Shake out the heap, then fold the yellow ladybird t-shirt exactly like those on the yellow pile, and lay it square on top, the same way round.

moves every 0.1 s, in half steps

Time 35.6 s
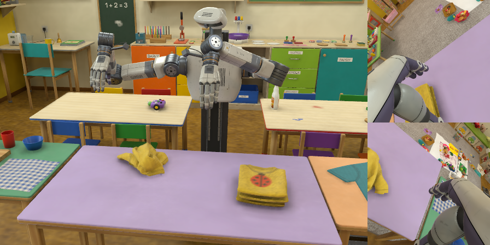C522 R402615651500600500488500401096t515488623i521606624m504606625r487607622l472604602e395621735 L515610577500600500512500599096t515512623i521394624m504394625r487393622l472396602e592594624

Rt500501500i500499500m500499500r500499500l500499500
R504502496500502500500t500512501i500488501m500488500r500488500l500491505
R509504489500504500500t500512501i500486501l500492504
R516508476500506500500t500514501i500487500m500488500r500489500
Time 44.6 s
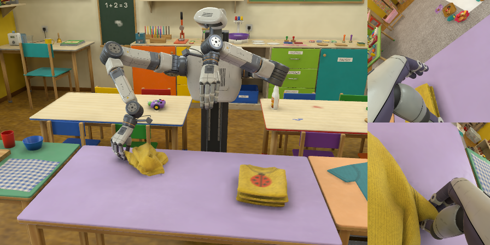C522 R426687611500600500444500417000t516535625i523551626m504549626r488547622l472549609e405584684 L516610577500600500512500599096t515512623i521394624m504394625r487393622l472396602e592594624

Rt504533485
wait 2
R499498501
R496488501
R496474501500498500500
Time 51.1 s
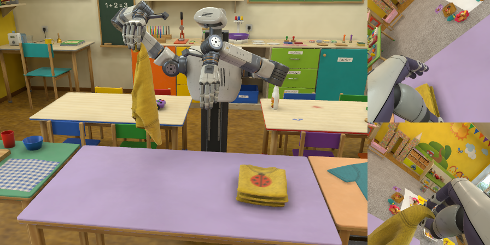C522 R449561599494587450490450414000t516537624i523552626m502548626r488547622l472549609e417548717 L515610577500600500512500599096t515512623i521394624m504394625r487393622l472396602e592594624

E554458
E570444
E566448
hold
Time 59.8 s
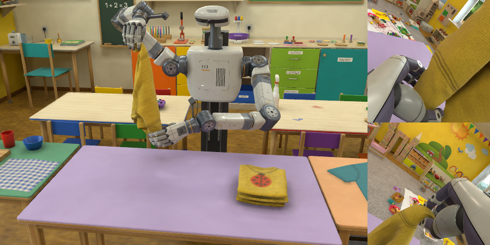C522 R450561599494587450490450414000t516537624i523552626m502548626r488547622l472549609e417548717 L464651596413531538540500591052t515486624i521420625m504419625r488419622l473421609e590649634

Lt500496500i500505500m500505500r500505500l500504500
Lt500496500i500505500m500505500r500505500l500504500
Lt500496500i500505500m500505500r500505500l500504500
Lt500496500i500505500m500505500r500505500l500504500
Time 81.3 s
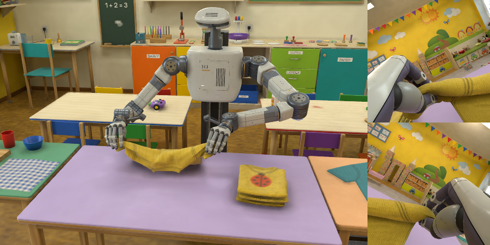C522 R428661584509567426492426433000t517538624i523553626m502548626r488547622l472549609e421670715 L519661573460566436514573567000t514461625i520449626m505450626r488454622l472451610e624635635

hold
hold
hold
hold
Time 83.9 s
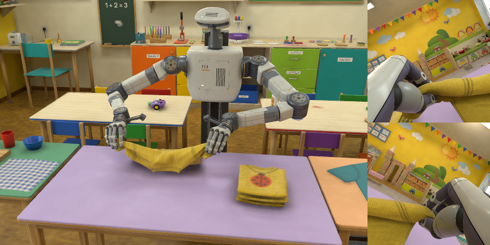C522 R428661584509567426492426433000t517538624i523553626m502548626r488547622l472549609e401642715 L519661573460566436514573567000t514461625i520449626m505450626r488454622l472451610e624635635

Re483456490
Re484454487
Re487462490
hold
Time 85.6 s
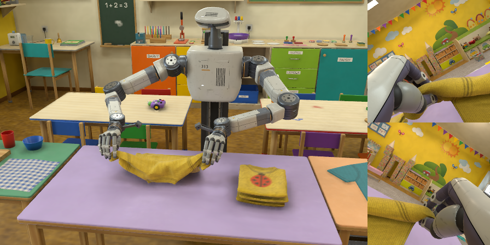C522 R424664566506569428492428431000t517538624i523553626m502548626r488547622l472549609e402637697 L516664556473569433512571569000t514461625i520449626m505450626r488454622l472451610e610633630

R489506444503502501500 L487504443502492495500
R488506440 L486506441502490495500
R486502434502500499500 L486504436501492493500e444488486
R487504432504500498500 L487502432501492493500e441484488
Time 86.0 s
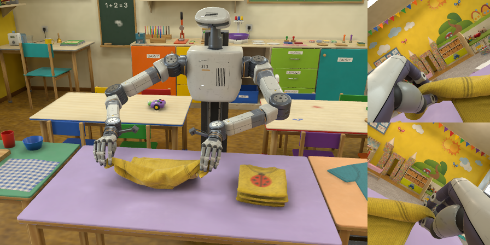C522 R422665554506570429492429430000t517538624i523553626m502548626r488547622l472549609e407638686 L513665543479571433510570571000t514461625i520449626m505450626r488454622l472451610e600633628

R488502429 L488500429501492493500e438486491
R489502433 L487504434502492495500e432490494
R490504441503500501500 L489504442500494496500
R490504450504500500500 L488504451501494497500
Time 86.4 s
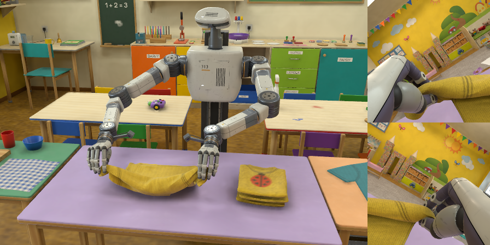C522 R419666541507571430492431428000t517538624i523553626m502548626r488547622l472549609e415636672 L511666530486573433510569572000t514461625i520449626m505450626r488454622l472451610e587630626

R492506464504502500500 L492506464503496497500
R495510478504502500500 L495508478504498498500
R499520492504500500500 L501518491506498498500
R500528500504500500500 L501530502
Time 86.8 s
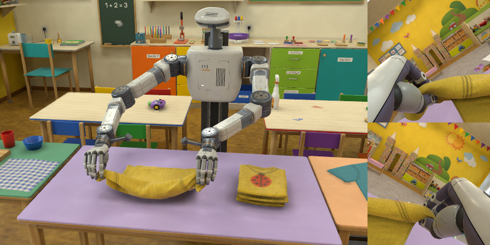C522 R418668535506573432492433426000t517538624i523553626m502548626r488547622l472549609e420634666 L510668524488575435509566574000t514461625i520449626m505450626r488454622l472451610e579630627

R500532506506500500500 L500532506504500500500
R500524506 L500526506504500500500
R502512504
hold
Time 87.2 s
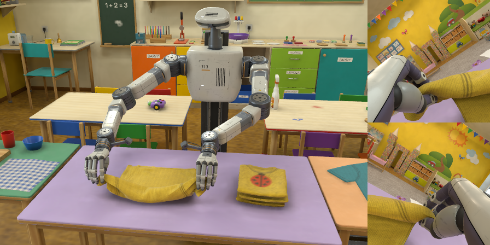C522 R418673536507575435491435424000t517538624i523553626m502548626r488547622l472549609e420636666 L510673525489576437509564576000t514461625i520449626m505450626r488454622l472451610e579632628

hold
R500500500
hold
L500500500
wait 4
R501504502504502500500 L501506502504500498500
R502512504508504503500 L500512504506500500500
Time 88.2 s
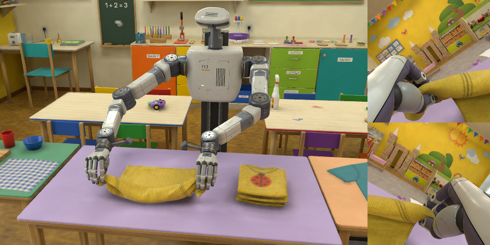C522 R418674537506576435491436424000t517538624i523553626m502548626r488547622l472549609e420635666 L510673526489577437509564577000t514461625i520449626m505450626r488454622l472451610e579632628

R504516505511504506500 L500518506510500498500
R505522507515506505500 L501522508514500498500
R502520510517504504500 L501522508516500498500
R501522513518502501500 L502520510517500499500
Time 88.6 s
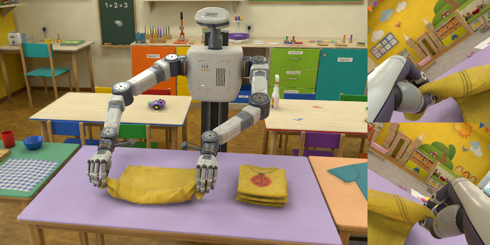C522 R419678538502582442491443418000t517538624i523553626m502548626r488547622l472549609e419628664 L510678527490582444510556582000t514461625i520449626m505450626r488454622l472451610e578633628

R502518514519500499500 L502516514519500499500
R502516516519502499500 L502516516518500497500
R503514518519500499500 L502514516518500497500e505486496
R500514520519500499500 L501512519518500497500
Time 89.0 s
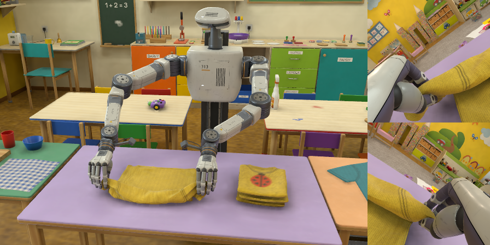C522 R420681542502588453490454412000t517538624i523553626m502548625r488547622l472549609e420617661 L510682531491589455511546588000t514461625i520449626m505450626r488454622l472451610e579631627

R499510518517500499500 L502508516516500498500
R499506513513500499500 L502506514513500499500
R499504509
R502502504504500500500
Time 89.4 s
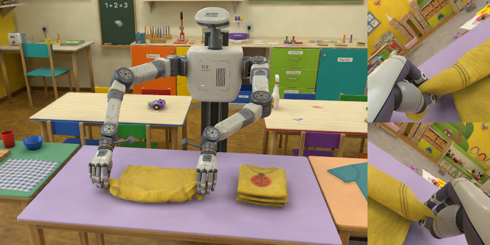C522 R419683545503592461489461408000t517538624i523553626m502547625r488547622l472549609e421610658 L511683534492593463511538592000t514461625i520449626m505450626r488454622l472451610e580630627

hold
hold
hold
Rt502526488i497485493m502494496r500503500l499503501 Lt504472487i499516493m499507495r499497500l500498500
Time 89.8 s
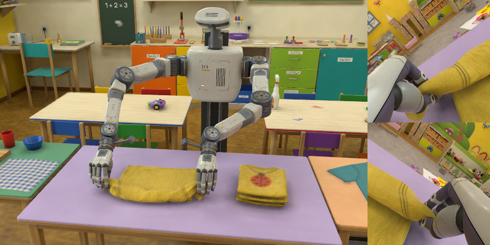C522 R419683545503592462489462408000t517538624i523553626m502547625r488547622l472549609e422609658 L511683534492593463511538592000t514461625i520449626m505450626r488454622l472451610e580630627

Rt500508496i498502499m501507500r499511501l497511502 Lt502492495i501498499m498493499r499486502l497489501
Rt498486501i499517500m501522501r498524501l498522502 Lt501514500i500481501m499480500r499477502l498478501
Rt498477501i499520500m501524501r499522500l500522500 L501502502t500524500i497474500m500475500r500471501l500478500
Rt499476501i498516499m502517499r501514499 Lt500526501i498481499r501483498l502485499
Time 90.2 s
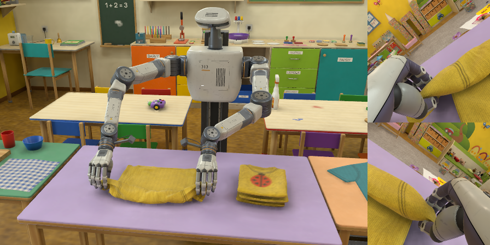C522 R419683545503592462489462408014t516533624i522563626m503562626r486564623l470565611e422609658 L511683534492593463511538592012t515465624i522439626m503437626r486435624l470435611e580630627

Rt500489500i499511499m501511499r502509499l502507499 Lt500513500i499489499r501493498l501492499
Ri500505499r501506499l502506499 Li499496500r501499498l501494499
Ri500502500m500503500 Ll501496499
Rt500501500 Lr500499500
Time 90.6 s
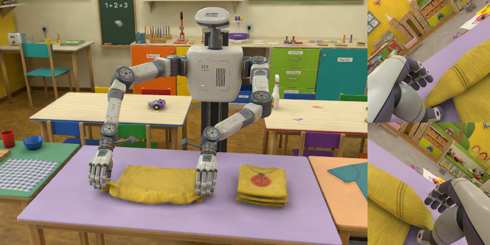C522 R419683545503592462489462408046t515516625i521577625m504577625r488577621l473578609e422609658 L511683534492593463511538592045t515484624i521423625m504423625r488423621l472421609e580630627

hold
hold
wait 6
Re492512508 Le500498500
hold
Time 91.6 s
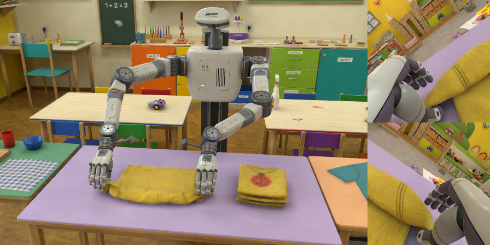C522 R419683545503592462489462408045t515517625i521577625m504577625r488577621l473579609e422609658 L511683534492593463511538592045t515484624i521423626m504423625r488422622l472421609e580630627

R498502501
R500502500500500500500
Re494512507
R500500500
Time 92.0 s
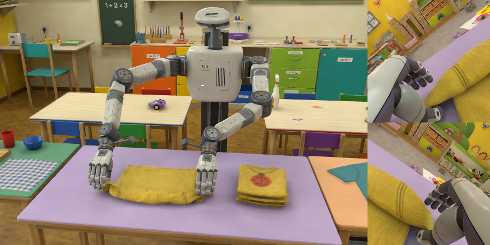C522 R420683545503592462489462408045t515517625i521577625m504577625r488577621l473579609e421611659 L511683534492593463511538592045t515484624i521423626m504423625r488422622l472421609e580630627

hold
Re493514509
hold
Re490528513
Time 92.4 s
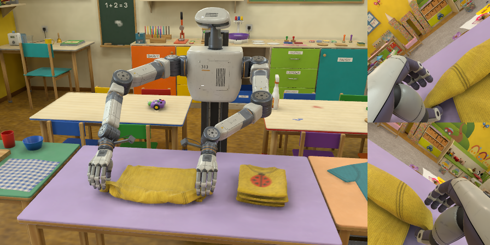C522 R419683545503592462489462408045t515517625i521577625m504577625r488577621l473579609e419614660 L511683534492593463511538592045t515484624i521423626m504423625r488422622l472421609e580630627

hold
Re492532512
Re493536514
Re494540516
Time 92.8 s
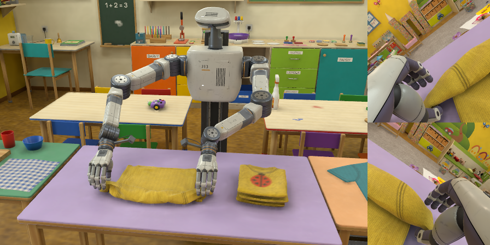C522 R419683545503592462489462408045t515517625i521577625m504577625r488577621l473579609e418620663 L511683534492593463511538592045t515484624i521423626m504423625r488422622l472421609e580630627

Re496536512
Re498536512
Re501536513
Re505538511
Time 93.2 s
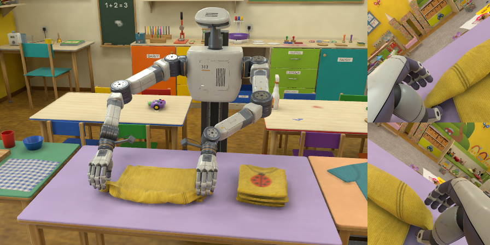C522 R419683545503592462489462408045t515517625i521577625m504577625r488577621l473579609e417627665 L511683534492593463511538592045t515484624i521423626m504423625r488422622l472421609e580630627

Re506538510
Re508538508
Re509538507
R502496499e511534506 L499496498
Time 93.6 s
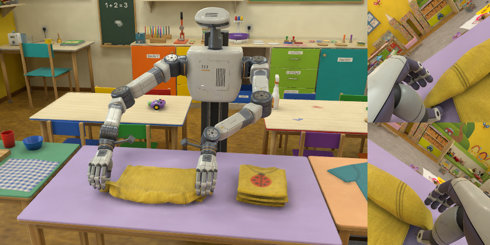C522 R419683545503592462489462408045t515517625i521577625m504577625r488577621l473579609e419635667 L511683534492593463511538592045t515484624i521423626m504423625r488422622l472421609e580630627

R500488500 L502486499502500499500
R496474500502500499500 L504474498
R492460501504500500500 L508460499504500500500
R492448501504500500500 L508448499504500500500
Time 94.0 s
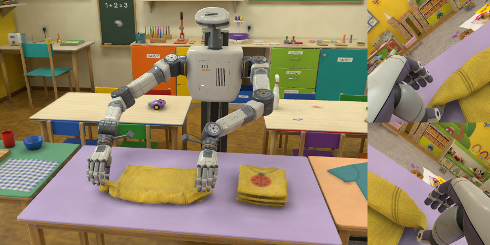C522 R418677545503593463489464407045t515517625i521577625m504577625r488577621l473579609e419635667 L512677534492593465511536593045t515484624i521423626m504423625r488422622l472421609e582627626

R494446500506500500500 L506444500506500500500
R495446504506500500500 L506446504508500499500
R498448510506500500500 L506450508508500499500
R497450519508500499500 L507450517508500499500
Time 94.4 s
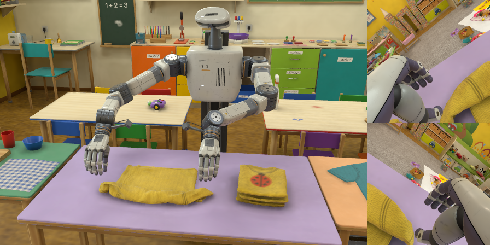C522 R417667547503595468489468406045t515517625i521577625m504577625r488577621l473579609e417630667 L513667535493595470511531594045t515484624i521423626m504423625r488422622l472421609e585622624

R499450524510500498500 L506452524508500499500e524466494
R502452530511500500500 L506450530510500498500
R502454536511500500500 L508454536510500498500
R503458538509500501500 L507458536511500500500
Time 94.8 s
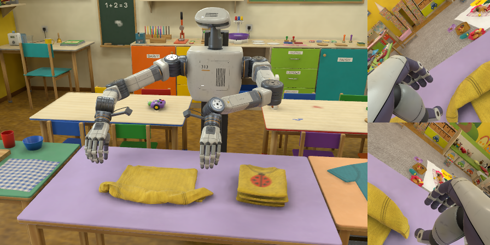C522 R418657553504597475489475404045t515517625i521577625m504577625r488577621l473579609e413626670 L514657542494597476511525596045t515484624i521423626m504423625r488422622l472421609e590615623

R502466532509502501500 L504468531509500501500
R503478523 L501478523506500500500
R502490510504500500500 L501490513
R499498503
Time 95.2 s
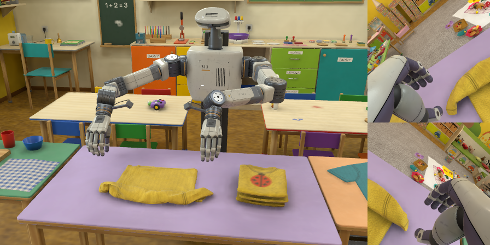C522 R418653558503598478488479403045t515517625i521577625m504577625r488577621l473579609e410623673 L515653546494598479511521597045t515484624i521423626m504423625r488422622l472421609e593613623

hold
hold
R505500511t500498500i500502500m500502500r500502500l500502500 L496500510502500499500t500502500i500498500m500498500r500498500l500498500
R513500525503500501500i500503500l500503500 L491502525504500498500m500497500l500497500
R522502543506500504500t500498500m500502500e479492528 L484502546505500496500r500498500
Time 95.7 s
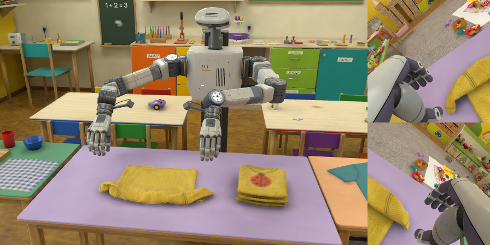C522 R419653560502598479488479403047t515516625i521578625m504578625r488579621l473581609e409623675 L514653548494598481511520597048t515485624i521421626m504422626r488421622l472419609e593613623

R529506553509500505500e477490533 L482504560507500495500
R531508559510502504500 L480508565509500496500
R533510558510502502500 L480512565509500496500e493496499
R532514556509500501500 L479514563509500496500e496494500
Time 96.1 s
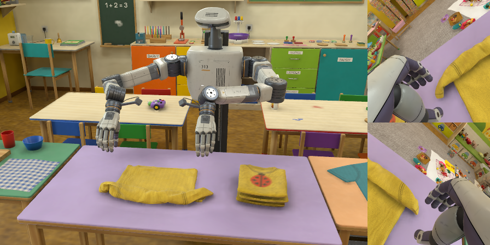C522 R424654570500599484488484402049t515515625i521579625m504579625r488579621l473582609e404622681 L511654559497599485512515598050t515485624i521421626m504420626r488420622l472418609e593613623

R531516552509500501500 L479516559507500497500e491500499
R529520549509500501500 L482520555508500499500
R530524546508500499500 L483526553508500499500
R530536546508500499500 L484536550508500499500
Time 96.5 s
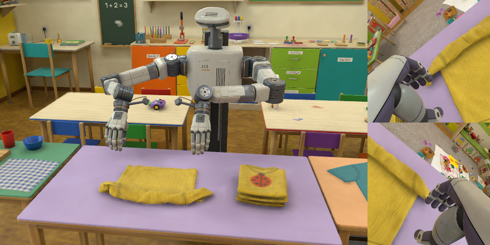C522 R431659582499600490488490401049t515515625i521579625m504579625r488579621l473582609e402622687 L507659573498600491512509599050t515485624i521421626m504420626r488420622l472418609e592614623

R527542543506500500500 L483544548506500500500
R526552541506498500500 L484552544506500500500
R526556537506498498500 L485556541506500500500
R520548526504500498500 L489548531e488522503
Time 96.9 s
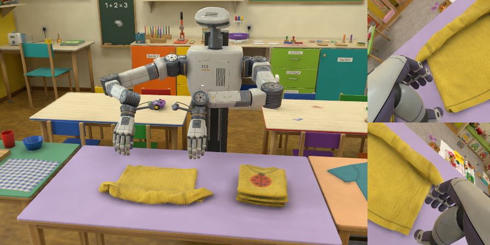C522 R437669590500600494489494401049t515515625i521579625m504579625r488579621l473582609e401624691 L503669582499600495512505599050t515485624i521421626m504420626r488420622l472418609e590620624

R513534516 L493534520504500498500e492510501
R508516508502500499500 L498516510
hold
R500500500
